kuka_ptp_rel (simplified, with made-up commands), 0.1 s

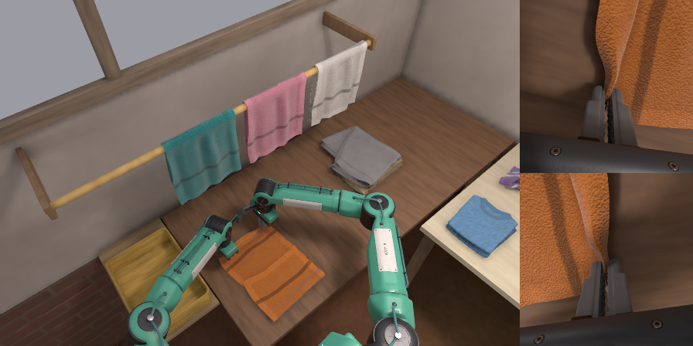R joints 89 47 -93 85 91 -82 -56, 672 -308 34, 4 7 -100, 100 5 4, 4. L joints 98 -4 -109 63 106 -72 -22, 657 -127 34, 4 -6 -100, -100 -8 -4, 4. Torso joints 464. Base. Camera 34 140 1258, 53 -37 -76, -61 -79 -4

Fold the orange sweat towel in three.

R: PTP_REL {A1 0.40, A2 1.67, A3 0.42, A4 2.95, A5 -1.49, A6 1.30, A7 1.41}
R: GRIP(3.7)
L: PTP_REL {A1 1.45, A2 1.00, A3 -0.35, A4 3.67, A5 -2.18, A6 1.91, A7 2.34}
L: GRIP(4.0)
